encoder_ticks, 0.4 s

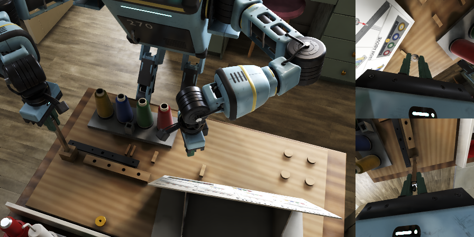R joints 127 25 -90 78 98 -95 -35, 582 -132 194, 0 1 -100, 100 -1 0, 11. L joints 130 49 -104 106 97 -83 -3, 500 245 120, 0 -1 -100, -85 -52 1, 20. Torso joints 387. Base. Camera 985 360 966, -56 -17 -81, -30 95 0
3498,2329,1029,2939,3158,962,1646,11,3532,2604,866,3255,3149,1106,2016,20,387,0,0,2048

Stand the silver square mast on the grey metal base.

3504,2328,1033,2935,3162,954,1645,0,3540,2608,859,3258,3152,1112,2016,0,385,0,0,2048
